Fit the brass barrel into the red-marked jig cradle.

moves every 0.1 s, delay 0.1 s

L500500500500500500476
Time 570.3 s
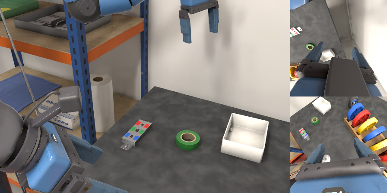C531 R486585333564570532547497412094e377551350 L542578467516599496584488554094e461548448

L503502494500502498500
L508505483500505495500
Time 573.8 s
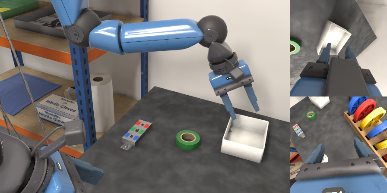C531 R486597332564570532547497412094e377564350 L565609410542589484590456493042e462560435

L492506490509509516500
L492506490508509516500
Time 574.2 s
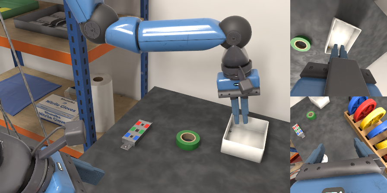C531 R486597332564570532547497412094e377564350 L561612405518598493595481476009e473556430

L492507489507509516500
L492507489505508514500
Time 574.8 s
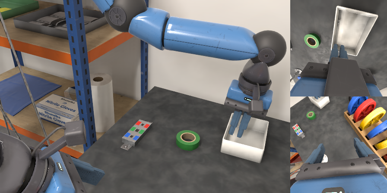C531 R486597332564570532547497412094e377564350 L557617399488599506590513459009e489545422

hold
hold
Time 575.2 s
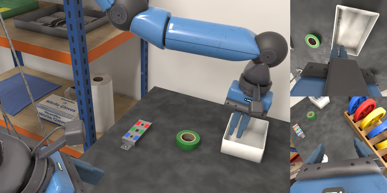C531 R486597332564570532547497412094e377564350 L557617399488599506590513459009e489545422

hold
L499508500
L498516499
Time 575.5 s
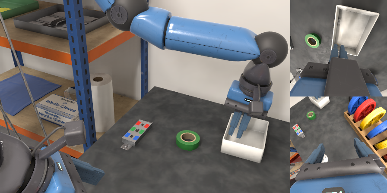C531 R486597332564570532547497412094e377564350 L557617399488599506590513459009e489545422

L497519499
L497518500
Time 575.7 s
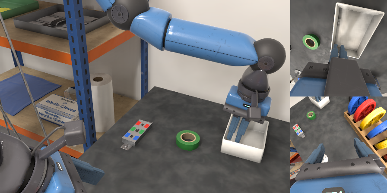C531 R486597332564570532547497412094e377564350 L556621399488599506590513459009e490544422

L497515500
L497510500500500500500
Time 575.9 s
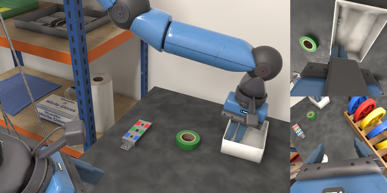C531 R486597332564570532547497412094e377564350 L555625399488599506590514459009e490544421

L498507500
L499505500
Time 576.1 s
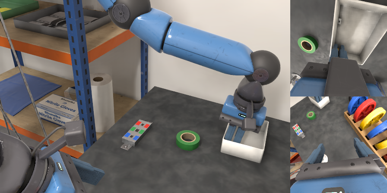C531 R486597332564570532547497412094e377564350 L555627399488599506590514459009e491544421

L499504500
L500503500
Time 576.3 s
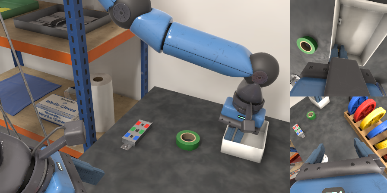C531 R486597332564570532547497412094e377564350 L555628399488599506590514459009e491543421

hold
hold
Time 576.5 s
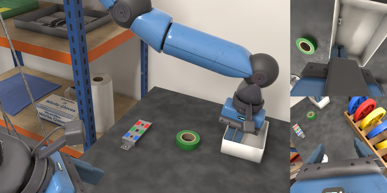C531 R486597332564570532547497412094e377564350 L555629399488599506590514459009e491543421

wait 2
L499500500500500500491
hold
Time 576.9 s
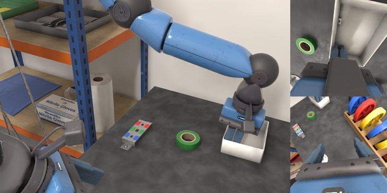C531 R486597332564570532547497412094e377564350 L555629399488599506590513459009e491543421

hold
hold
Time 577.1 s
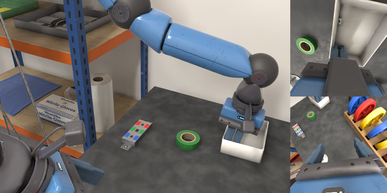C531 R486597332564570532547497412094e377564350 L555629399488599506590513459005e491544421

hold
hold
L501493501
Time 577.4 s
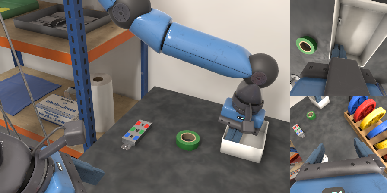C531 R486597332564570532547497412094e377564350 L555629399488599506590513459005e491543421

L502486501
L503479501
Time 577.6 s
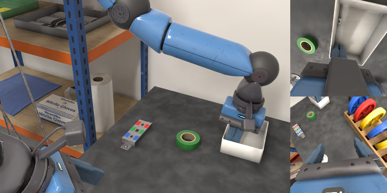C531 R486597332564570532547497412094e377564350 L555627399488599506590513459005e490544421

L504476501
L504478501
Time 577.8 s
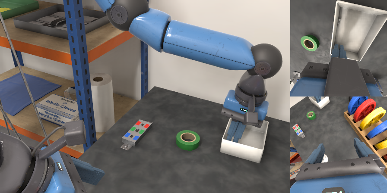C531 R486597332564570532547497412094e377564350 L556622399488599506590513459005e489545422

L502483501
L501491501
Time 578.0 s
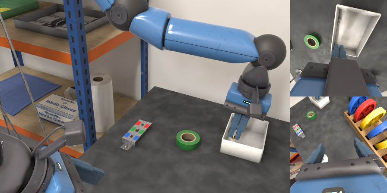C531 R486597332564570532547497412094e377564350 L556617399488599506590513459005e489545422

L501497500
hold
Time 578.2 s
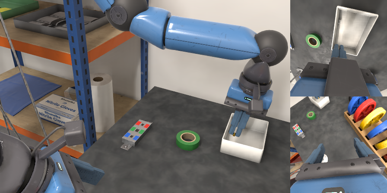C531 R486597332564570532547497412094e377564350 L557616400488599506590513459005e489545422

hold
L496497502499500497500
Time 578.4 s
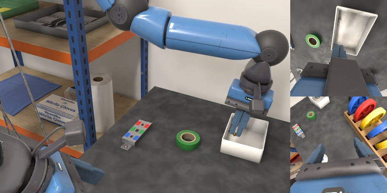C531 R486597332564570532547497412094e377564350 L557616400488599506590513459005e489545422

L492494504497500493500
L487491506496501488500
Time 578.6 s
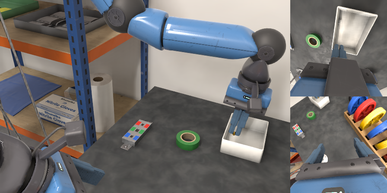C531 R486598332564570532547497412094e377564350 L556615400491599505591510459005e488546423

L484487507495501485500
L482485508494501485500
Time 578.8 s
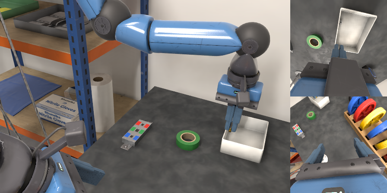C531 R486598332564570532547497412094e377564350 L553613401501600501591499458005e479552426

L481485508494501485500
L481487508494501484500
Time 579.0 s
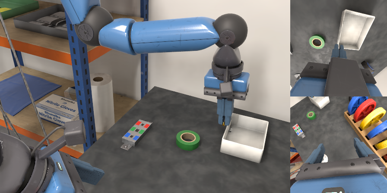C531 R486597333564570532547497412094e377564350 L549609403513599496590487458005e469557430

L481488509495501484500
L479488510495501485500
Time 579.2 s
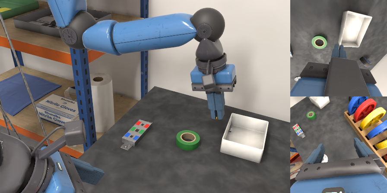C531 R486597332564570532547497412094e377564350 L545606405525597492587474458005e458561433

L475489511496501487500
L465493514498501492500
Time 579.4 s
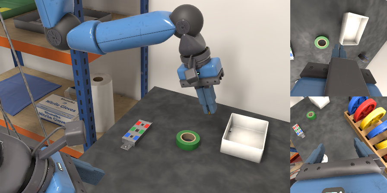C531 R486597332564570532547497412094e377564350 L540604407535593489583464458005e447563437

L457498518500501497500
L455504520502502503500
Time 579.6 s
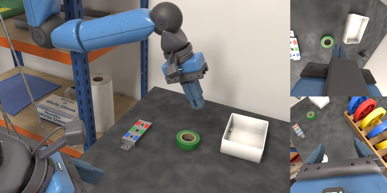C531 R486597332564570532547497412094e377564350 L532603411539591488581460458005e437564440

L456511519503502508500
L456518518504501512500
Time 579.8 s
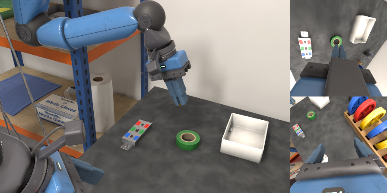C531 R486597332564570532547497412094e377564350 L522604415536593489582463456005e427563443

R501500500 L458522518505501514500
L462526516505501516500
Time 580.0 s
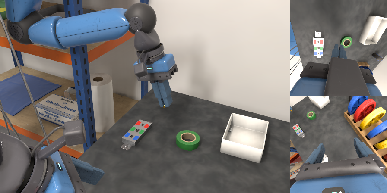C531 R486597332564570532547497412094e377564350 L512608419527596491585472454005e421562445

L468528513505501516500
L478524509505501514500
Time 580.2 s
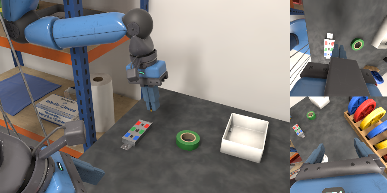C531 R486597332564570532547497412094e377564350 L504614422515599495587484453005e418562445

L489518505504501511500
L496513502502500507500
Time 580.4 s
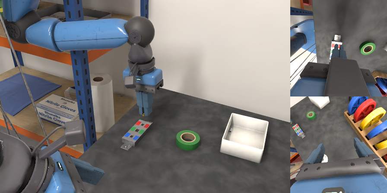C531 R486597333564570532547497412094e377564350 L500619424505600498587494452005e419562445

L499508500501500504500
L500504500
